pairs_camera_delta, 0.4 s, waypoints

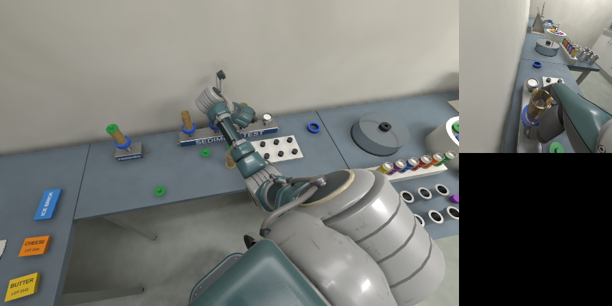R 54 -143 814, 6 13 99, 99 14 -7, 47, tips 15 13 124, 24 74 125, 6 76 126, -10 42 56, -22 42 51. Base. Head -38 58. Camera 709, 0 -53 -85

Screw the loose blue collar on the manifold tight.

position x=+1 y=-1 z=+0 rotation rx=+0.3 ry=-15.5 rz=-24.8 grip=+6 thumb thumb_x=+0 thumb_y=-3 thumb_z=+0 index index_x=+0 index_y=+3 index_z=+0 middle middle_x=+0 middle_y=+4 middle_z=+0 ring ring_x=+0 ring_y=+0 ring_z=+0 little little_x=+1 little_y=+0 little_z=+0 | base forward=+0 left=+0 turn_left=+0.0
